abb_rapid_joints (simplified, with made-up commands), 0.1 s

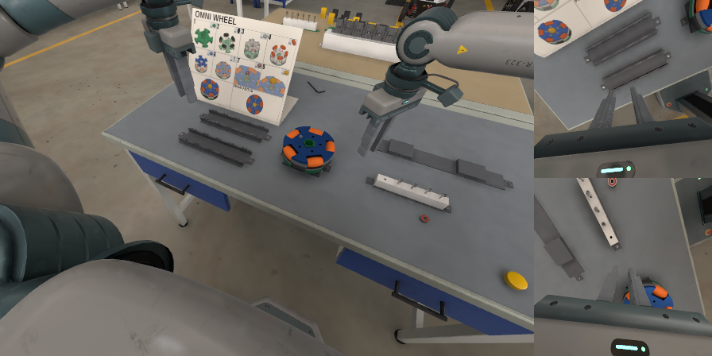R joints 105 17 -102 95 -77 81 19, 600 -16 117, 1 0 -100, -83 56 -1, 22. L joints 113 73 -99 108 100 -100 18, 510 475 184, 0 0 -100, -30 -95 0, 35. Torso joints 607. Base. Camera 122 36 524, 54 27 -80, 45 -89 0
T_ROB_R: MoveAbsJ [104.6,16.9,-102.2,94.7,-77.3,80.8,19.2], v10, fine, tool0;
T_ROB_R: g_MoveTo 22.3;
T_ROB_L: MoveAbsJ [113.2,72.8,-99.3,107.8,100.5,-99.8,17.6], v10, fine, tool0;
T_ROB_L: g_MoveTo 34.6;
Set_torso [607.5];
Set_base [0.0,0.0,0.0];

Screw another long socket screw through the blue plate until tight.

T_ROB_R: MoveAbsJ [101.1,25.3,-99.2,99.3,-80.9,83.9,-15.5], v400, fine, tool0;
T_ROB_L: MoveAbsJ [113.3,72.7,-99.3,107.7,100.5,-99.9,17.6], v10, fine, tool0;
Set_torso [606.6];
